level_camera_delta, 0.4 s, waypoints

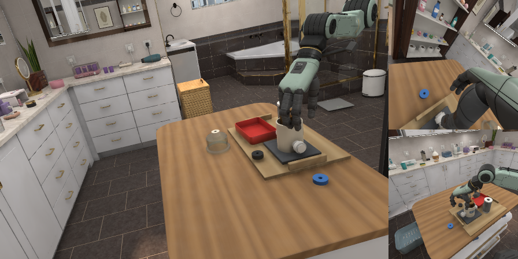R 254 333 732, 0 100 -1, -78 -1 -62, 67, tips 19 13 149, 31 99 151, 8 99 150, -13 48 80. Camera 1271, -7 39 92, 98 18 0

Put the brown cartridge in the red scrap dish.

R487437584501500500501t500500500i500500500m500499500r500500500
